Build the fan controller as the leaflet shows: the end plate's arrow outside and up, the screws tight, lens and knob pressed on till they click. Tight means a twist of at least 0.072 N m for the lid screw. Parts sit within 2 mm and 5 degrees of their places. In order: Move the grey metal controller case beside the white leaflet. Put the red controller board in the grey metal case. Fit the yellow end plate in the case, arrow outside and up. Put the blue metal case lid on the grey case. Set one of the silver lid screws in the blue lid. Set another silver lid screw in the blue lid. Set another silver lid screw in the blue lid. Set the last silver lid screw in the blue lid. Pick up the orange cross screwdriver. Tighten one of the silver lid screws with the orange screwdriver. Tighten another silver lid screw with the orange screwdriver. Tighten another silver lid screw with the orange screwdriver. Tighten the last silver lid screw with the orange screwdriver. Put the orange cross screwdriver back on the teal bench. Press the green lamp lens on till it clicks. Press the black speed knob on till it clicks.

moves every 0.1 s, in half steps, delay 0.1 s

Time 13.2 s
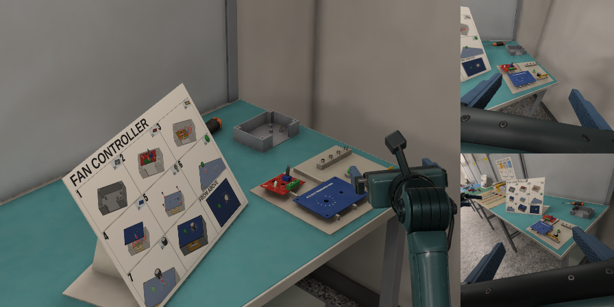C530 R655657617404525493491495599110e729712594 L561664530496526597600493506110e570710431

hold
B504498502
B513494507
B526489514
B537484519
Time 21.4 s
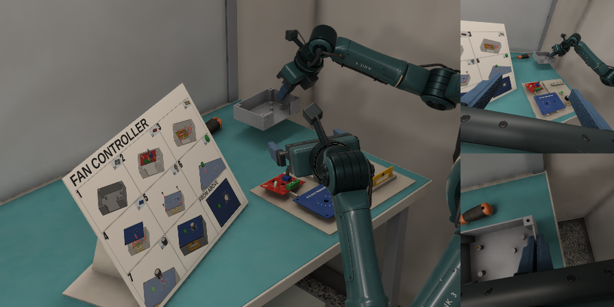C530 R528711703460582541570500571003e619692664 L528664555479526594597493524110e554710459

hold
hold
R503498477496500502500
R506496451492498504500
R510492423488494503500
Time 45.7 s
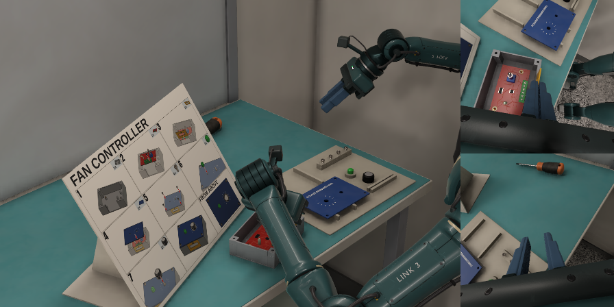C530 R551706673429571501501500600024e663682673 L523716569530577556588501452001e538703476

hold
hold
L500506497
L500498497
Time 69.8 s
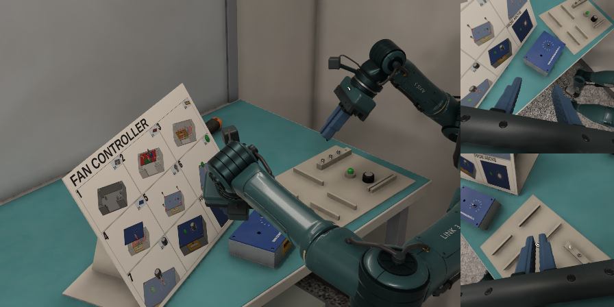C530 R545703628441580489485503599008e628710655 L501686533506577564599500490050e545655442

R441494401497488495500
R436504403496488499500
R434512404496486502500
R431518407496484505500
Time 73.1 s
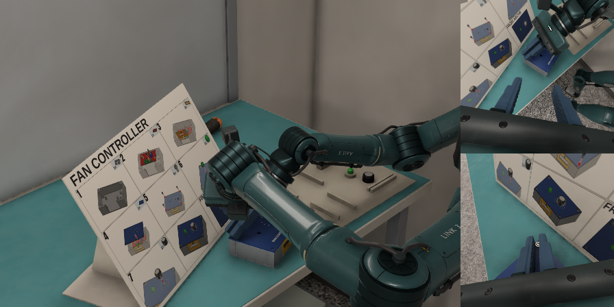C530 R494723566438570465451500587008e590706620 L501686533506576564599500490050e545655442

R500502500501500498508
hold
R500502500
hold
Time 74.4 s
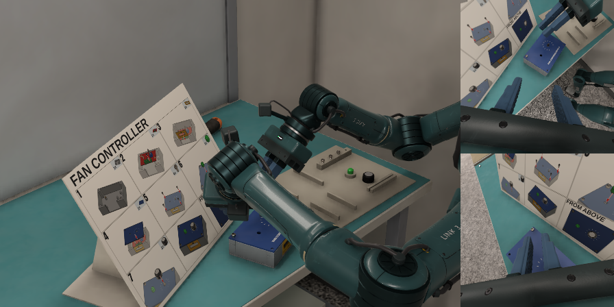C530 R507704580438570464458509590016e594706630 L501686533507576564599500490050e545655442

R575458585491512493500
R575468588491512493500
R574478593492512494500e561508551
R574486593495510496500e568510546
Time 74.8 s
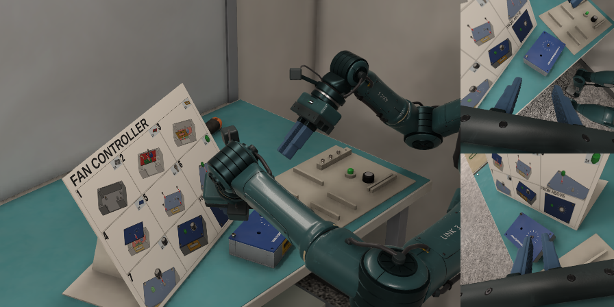C530 R524695599437570465467518593016e605706643 L501686533507576564599500490050e545655442

R576496594498510496500
R575504595499512494500
R574514597501512496500
R572524599504512498500
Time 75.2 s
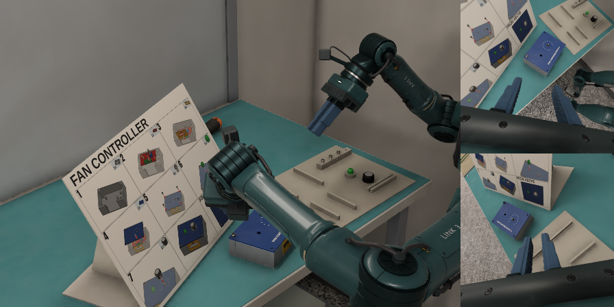C530 R540694620437571469476520595016e622708654 L501686533507576564599500490050e545655442

R571532597507512501500e614506524
R566540596509512502500e617506511
R562552595512512502500e618504500
R557562592516512502500e614504486
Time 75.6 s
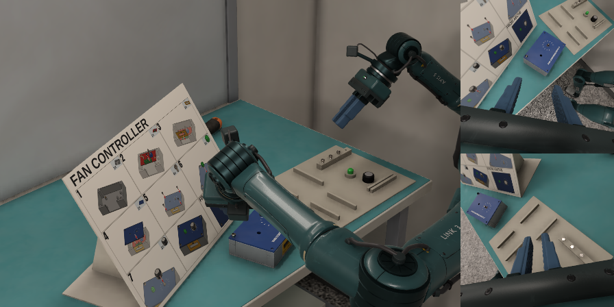C530 R556701641434572479485515598016e647709660 L501686533507576564599500490050e545655442

R542574579519512505500
R527580565521512506500
R506566538512508504500
R490548510
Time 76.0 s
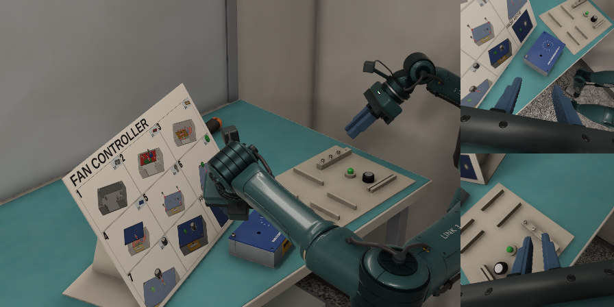C530 R564717657430571494492501600016e669711654 L501686533507576564599500490050e545655442

R490526500
hold
R500500500
hold
R496502499
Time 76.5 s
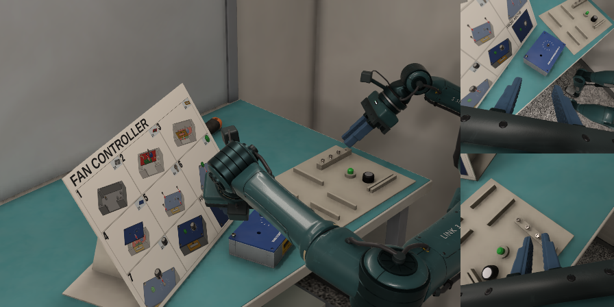C530 R562722657429571494493501600016e670713652 L501686533506576564599500490050e545655442

R481508498
R470516496
R474524497
R486526499
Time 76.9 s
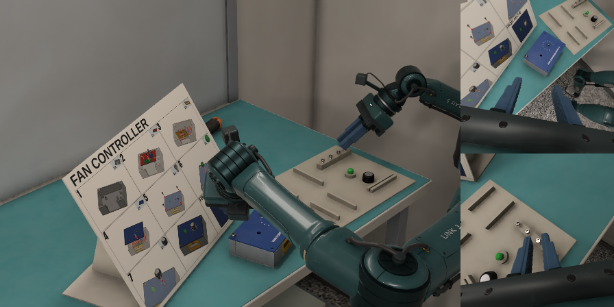C530 R559724657430571494493501600016e666715652 L501686533506576564599500490050e545655442

R496516499
hold
hold
R500500500
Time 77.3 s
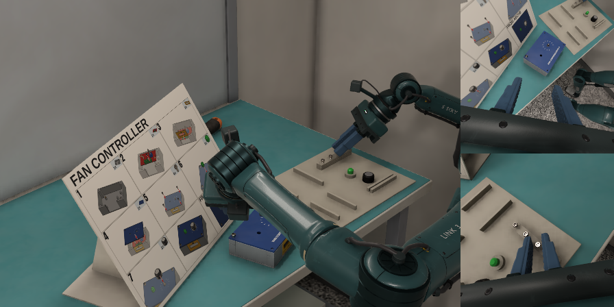C530 R557727656429571494493501600016e665716651 L501686533506576564599500490050e545655442

R500500500500500500484
hold
hold
hold
hold
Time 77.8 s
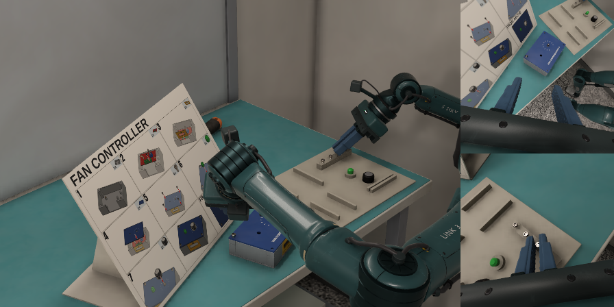C530 R557727656429571494493501600008e665716651 L501686533507576564599500490050e545655442

hold
R500480500
R500458500
R500444500
R502436497
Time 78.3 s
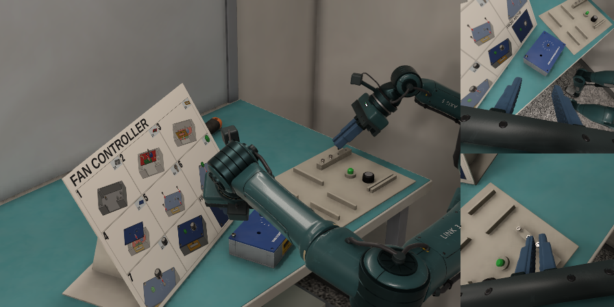C530 R557721656429571494493501600008e664715653 L501686533506576564599500490050e545655442

R514434483498502499500e483486518
R526434462495506496500
R527434437493508492500
R522434421493508492500
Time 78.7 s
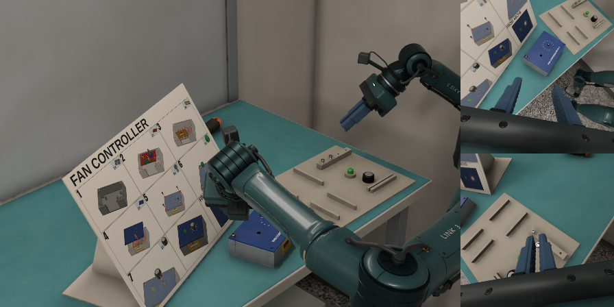C530 R561706650431572495496503600008e661711657 L501686533507576564599500490050e545655442

R504444406494504495500
R484454395492500497500e393496502
R469462391494496498500e382482503
R460470389497494498500e388458513
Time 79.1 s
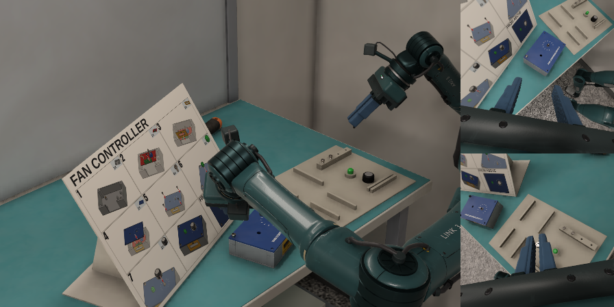C530 R560695629433574494499508600008e644709660 L501686533506577564599500490050e545655442

R452480393498492499500e394450505
R448488395497490500500e395468480
R444494394499490502500e397480462
R440500396499488502500e408476458
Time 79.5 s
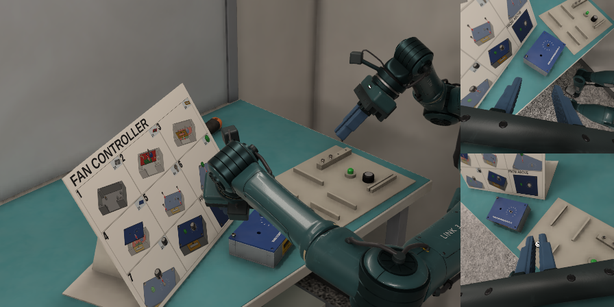C530 R549691606434574490494509599008e619700659 L501686533506577564599500490050e545655442

R437508399500484503500e422484453
R433516401500482503500
R430524405501480506500
R429532410501478506500
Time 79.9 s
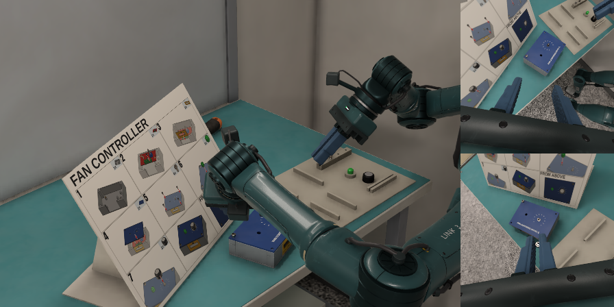C530 R535693584435574483483508598008e601696648 L501686533506577564599500490050e545655442

R428546420503474505500
R430562431505468507500
R434574445504466508500
R444576458504470508500
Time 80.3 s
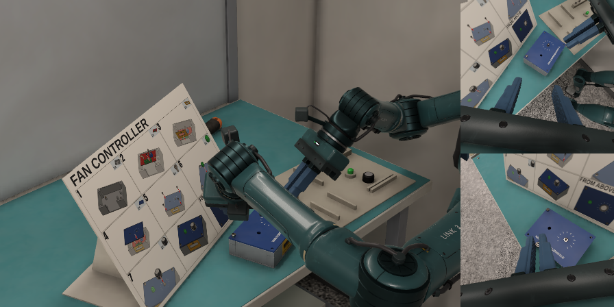C530 R519705567437572472462503593008e593698638 L501686533506577564599500490050e545655442

R466566475502480507500
R486548492
R497528500
hold
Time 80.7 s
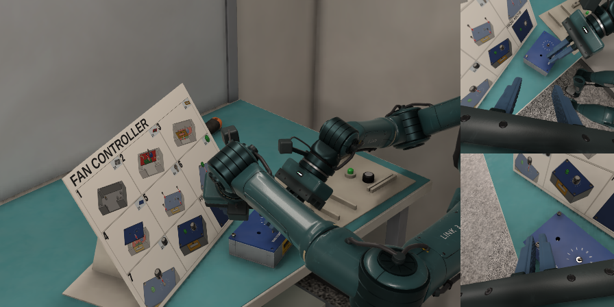C530 R513717563438571466451500587008e594702634 L501686533506576564599500490050e545655442

hold
hold
R497500488
R496502473
R497504469
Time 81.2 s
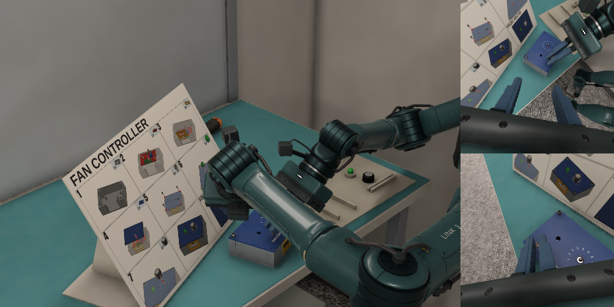C530 R513718562438570465451500587008e594702634 L501686533506576564599500490050e545655442

R497506472
R498510483
R501512493
R500508500
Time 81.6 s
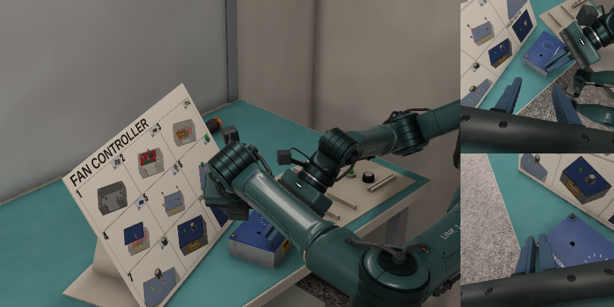C530 R512719556438571466451500587008e592703629 L501686533506576564599500490050e545655442

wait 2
R500500500
hold
R500504500
R500508500
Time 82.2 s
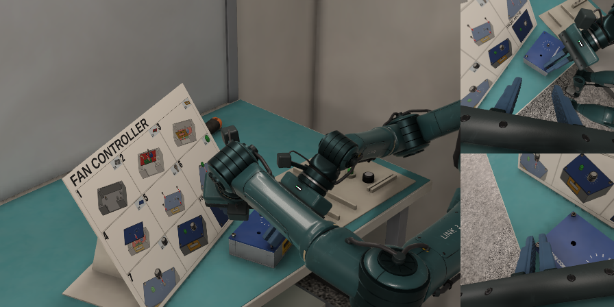C530 R512721556438570466451500587008e592703629 L501686533506576564599500490050e545655442

R500510500
R503510500
R503512500
hold
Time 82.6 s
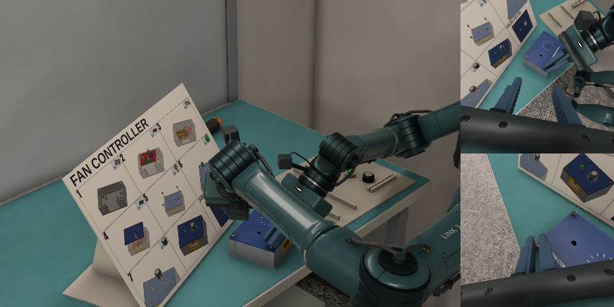C530 R512721556437570465451500587008e593704629 L501686533506576564599500490050e545655442

hold
R503508500
R504504501
hold
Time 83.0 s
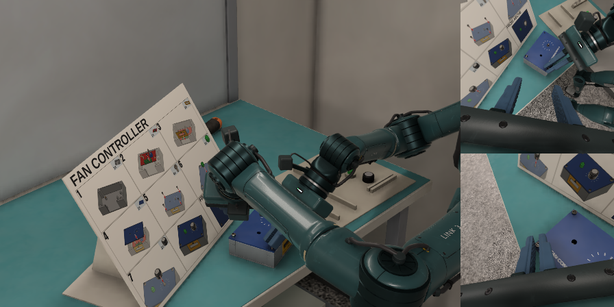C530 R512722556438570465451500587008e593704629 L501686533507576564599500490050e545655442

R499498502
R498498503
R497498500
hold
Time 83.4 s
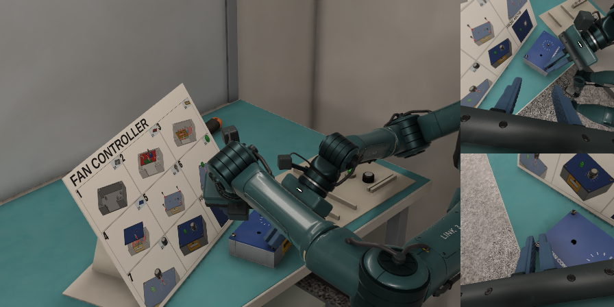C530 R512722557438571465451500587008e593704630 L501686533506576564599500490050e545655442

R498500499
R498500499
R497500498
R500500497
hold
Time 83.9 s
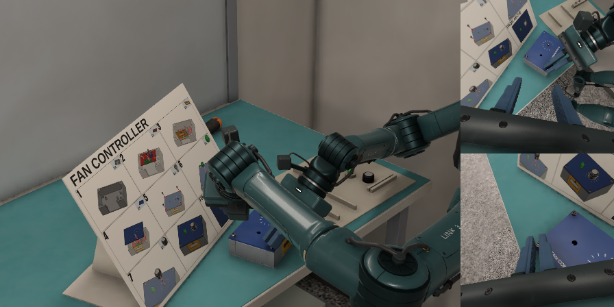C530 R512722556438571465451500587008e592704629 L501686533506576564599500490050e545655442

R501500498
R503500500
hold
R502500501
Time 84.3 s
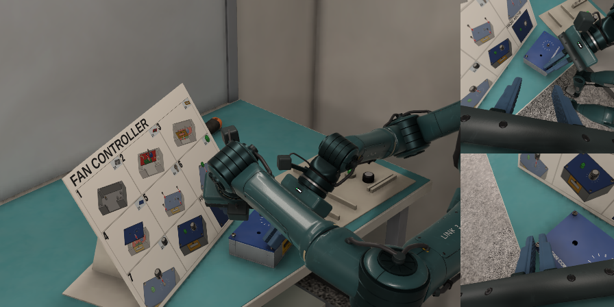C530 R512722556438570465451500587008e592704629 L501686533507576564599500490050e545655442

R502500501
hold
R499500502
R499502502
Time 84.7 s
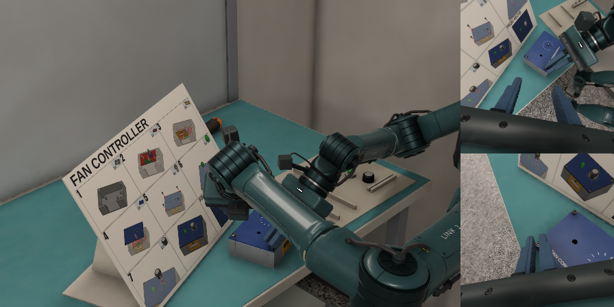C530 R512722556438570465451500587008e593704629 L501686533507576564599500490050e545655442

R497504500
R498508499
hold
hold
